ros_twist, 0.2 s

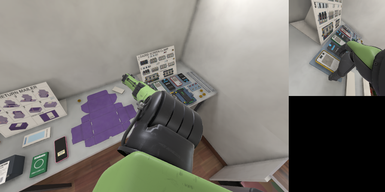R 351 -644 84, 0 1 -100, -63 -78 -1, 82, tips 15 -2 124, 24 95 126, 6 96 125, -10 40 66. Base. Head -68 53. Camera 78 -70 832, 23 -56 -79, -93 -37 0

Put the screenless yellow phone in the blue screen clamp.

twist: {linear: {x: 0.000, y: -0.001, z: -0.007}, angular: {x: 0.00, y: 0.00, z: 0.00}}
gripper: {position: 0.082}
thumb: {thumb_x: 0.000, thumb_y: 0.000, thumb_z: 0.000}
index: {index_x: 0.000, index_y: 0.000, index_z: 0.000}
middle: {middle_x: 0.000, middle_y: 0.000, middle_z: 0.000}
ring: {ring_x: 0.000, ring_y: 0.000, ring_z: 0.000}
cmd_vel: {linear: {x: 0.000, y: 0.000}, angular: {z: 0.00}}
head: {pan: 0.00, tilt: 0.00}
